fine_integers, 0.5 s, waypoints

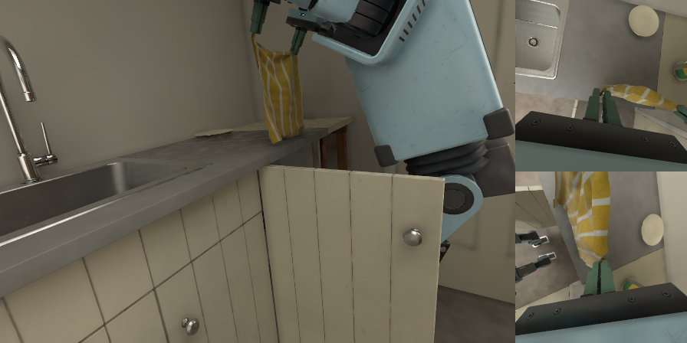R 346 -86 1206, 40 14 -91, 92 -8 39, 2. L 362 121 1253, 44 -3 -90, -8 -100 0, 8. Base. Camera -94 836 1064, 56 -78 -26, -83 -55 -12
34589,-8638,120566,21015,19999,5855,245,36183,12073,125327,30409,-1160,7067,767,0,0,0

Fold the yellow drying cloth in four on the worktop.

33918,-8502,120192,21132,20072,5771,0,35472,12152,124860,30498,-1908,6786,602,-8,0,0
